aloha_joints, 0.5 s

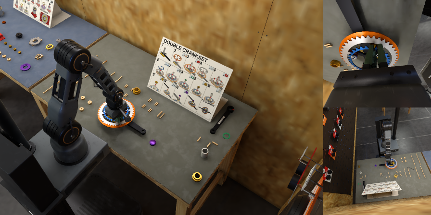R joints 5 19 143 -1 18 91, 335 -25 76, 1 -1 -100, -100 9 -1, 8. Torso joints 584. Base. Camera -278 -723 1273, 51 36 -78, 58 -82 0
[0.087, 0.329, 2.495, -0.014, 0.311, 1.588, 0.08, 0.584, 0.000, 0.000, 0.000]

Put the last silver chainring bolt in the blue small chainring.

[0.064, 0.311, 2.531, -0.021, 0.295, 2.544, 0.00, 0.584, 0.000, 0.000, 0.000]
